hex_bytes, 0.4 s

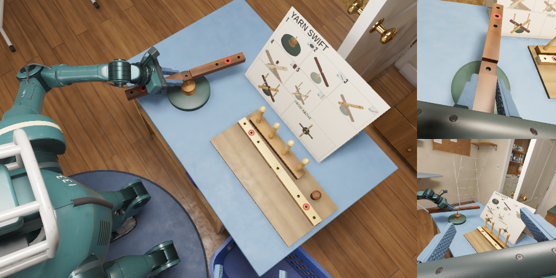R 76 645 -35, 11 10 99, 93 -37 -7, 110. L -104 955 556, 73 63 28, 35 0 -94, 29. Base. Camera 1074, 0 94 34, 100 0 0

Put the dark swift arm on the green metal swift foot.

8008008008008008000007BF80B841800800800FEE800800800
